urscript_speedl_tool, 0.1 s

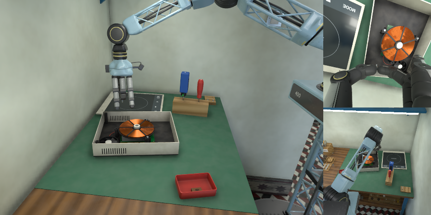R -161 405 936, 4 99 -12, 24 -12 -96, 1, tips 0 -14 158, 30 103 174, 0 11 160, -30 96 176. Base. Camera 557, 2 43 90, 100 -4 0

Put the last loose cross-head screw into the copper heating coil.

speedl(in_tool([-0.103, 0.184, 0.147, -0.01, 0.10, -0.81]), a=5)
rq_move(255)
set_thumb([0.000, 0.000, 0.000])
set_index([0.000, 0.000, 0.000])
set_middle([0.000, 0.000, 0.000])
set_ring([0.000, 0.000, 0.000])
set_base([0.000, 0.000, 0.00])
